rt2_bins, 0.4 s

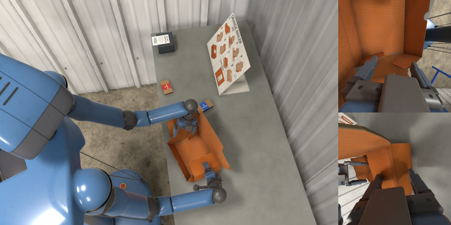R 552 -195 863, 22 69 -69, -2 -70 -71, 75. L 546 51 877, -26 -11 -96, -94 25 23, 94. Base. Camera 238 -561 2404, 17 44 -88, 88 -47 -6

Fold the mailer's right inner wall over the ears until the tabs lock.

0 128 128 128 128 128 128 51 126 131 120 125 112 123 0 128 128 128
